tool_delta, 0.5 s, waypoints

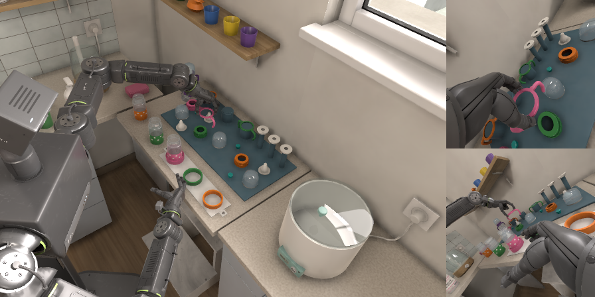R -149 936 730, -61 14 78, 79 0 61, 81, tips 13 -10 103, 18 89 104, 3 90 105, -11 90 102, -24 88 86. L -23 893 1066, 0 100 1, -98 1 -21, 54, tips 13 -6 105, 20 -73 106, 5 -73 105, -8 -34 48, -18 -34 44. Base. Camera 1028, 4 72 69, 100 -5 0

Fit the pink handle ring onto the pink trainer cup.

R500500500500500500500t500500500i500500500r500500500 L581607483499501500485t500483498i499508500m500509498r500499499l500499499 B500500500
